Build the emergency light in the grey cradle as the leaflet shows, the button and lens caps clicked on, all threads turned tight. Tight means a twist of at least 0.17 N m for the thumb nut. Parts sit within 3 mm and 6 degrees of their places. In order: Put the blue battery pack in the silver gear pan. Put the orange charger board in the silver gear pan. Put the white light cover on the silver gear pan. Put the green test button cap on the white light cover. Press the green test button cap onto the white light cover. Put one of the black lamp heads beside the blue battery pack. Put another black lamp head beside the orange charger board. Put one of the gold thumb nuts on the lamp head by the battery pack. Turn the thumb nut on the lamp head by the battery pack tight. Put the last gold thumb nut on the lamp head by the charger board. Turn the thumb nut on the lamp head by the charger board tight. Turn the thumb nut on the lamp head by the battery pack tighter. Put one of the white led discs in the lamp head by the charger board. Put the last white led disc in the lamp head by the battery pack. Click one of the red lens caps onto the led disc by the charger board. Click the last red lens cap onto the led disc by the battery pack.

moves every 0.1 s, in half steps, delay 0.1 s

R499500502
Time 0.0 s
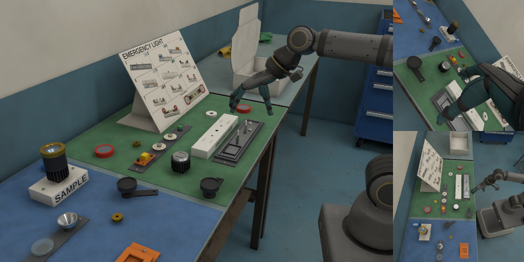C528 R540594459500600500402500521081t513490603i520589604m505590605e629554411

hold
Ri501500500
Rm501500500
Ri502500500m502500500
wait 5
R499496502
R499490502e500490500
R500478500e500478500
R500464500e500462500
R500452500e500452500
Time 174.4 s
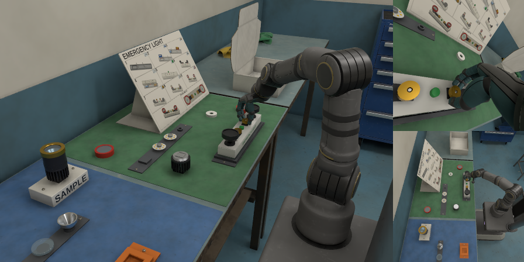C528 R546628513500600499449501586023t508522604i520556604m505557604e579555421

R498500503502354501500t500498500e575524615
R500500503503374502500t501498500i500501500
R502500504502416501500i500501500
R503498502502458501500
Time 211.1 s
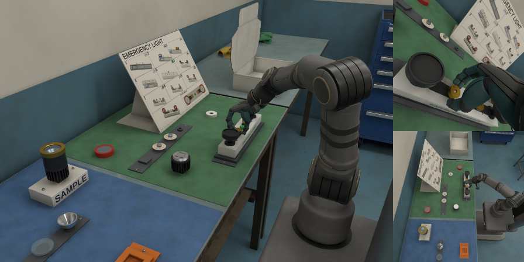C528 R537628496500600500427500568031t511517604i521560605m506561605e573556408

R500500503500420500500
R499500502500402500500
R500502503500412500500t501505500i500496500m500496500
R500502503500442500500t501506500i500490501m500490501
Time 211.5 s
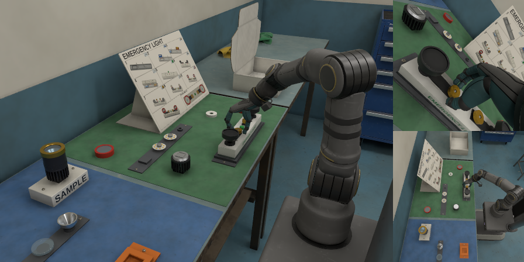C528 R537628496500600500406500534030t512518605i520560605m505560605e578555417

hold
Rt500505500i500496500m500495500
R500500500500498500500t500506499i500497499
Rt501517495i499492497m500494496
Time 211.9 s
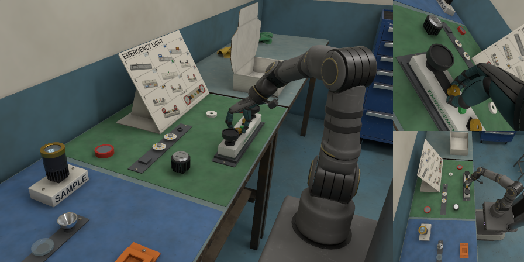C528 R537628496500600500401500516020t513522605i520555606m505554606e582554424

Rt502526490i498487495m499489494
Rt503528488i498485494m499487493
R500500500500508500500t502528488i497484494m499486494
R497500500500524500500
R497500500500540500500m500487495
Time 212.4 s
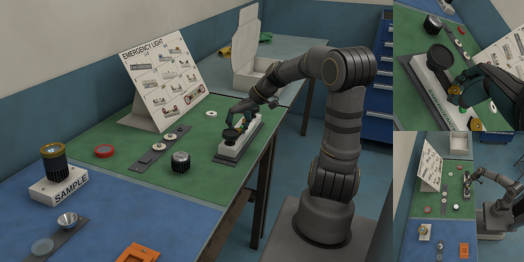C528 R538629496500600500402500518016t513525604i520554605m504552605e582554424

R499500502500550500500e473502451
R499500502500554500500
R500500503500554500500
R500500503500554500500
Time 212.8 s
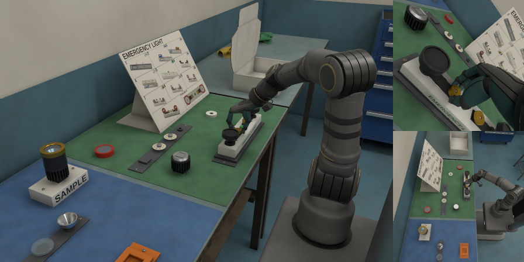C528 R537629496500600500409500542016t509524604i519553605m504553605e578555417

R500500503500554500500t509527489i498486495m501486493
R502500504500546500500
R502500504500532500500t512527489
hold
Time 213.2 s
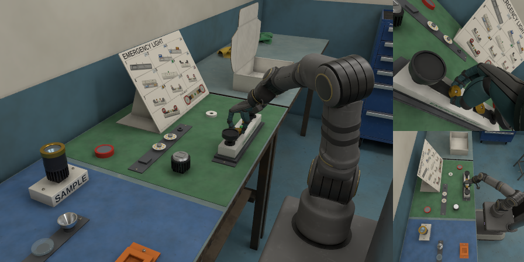C528 R537629496500600500424500565016t506525604i520552605m506554606e574556410

Rt513528489m498485493
hold
Rt513528488
Rt511522492i498489496m499489495
R500498500t504508499i499496499m500496499
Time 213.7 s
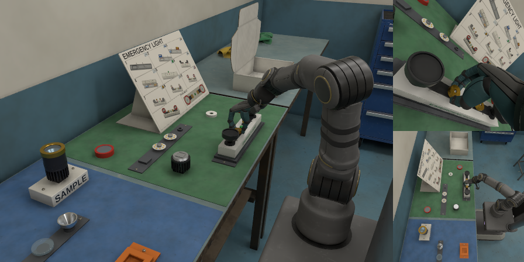C528 R538629496500600500427500568016t507524604i520553605m505554606e573556408

Rt500499500i500501500m501500500
Rt500499500i500501500m500501500
R500498500t500498500i500502500m500502500
Rt501498500i500502500m500502500
Rt501494500i499505500m500505500
Rt503495500i499506499m500506499
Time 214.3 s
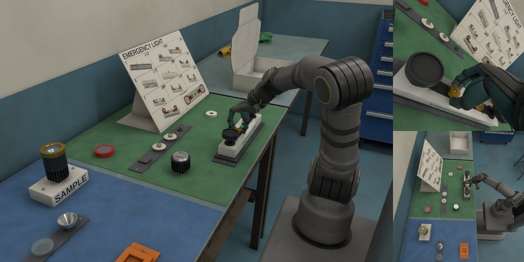C528 R538628496500600500427500569022t507522604i521556606m506556606e573556408

Rt504497500i500504499m500504499
Rt504499500i500502500
R499492502t503500500
R499478502e489504489
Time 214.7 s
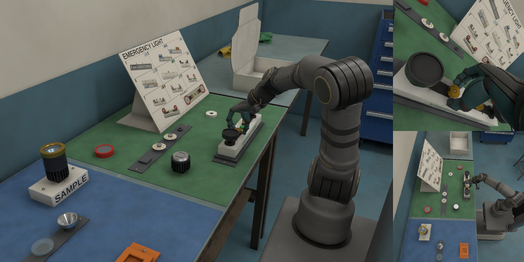C528 R538628496500600500427500569031t511518604i520561605m506561605e573556408

R488462503
R467450507t501500500
R433458514500502500500t501503500i500498500m499499500
R400480520500504500500t501511498i499494499m499495499
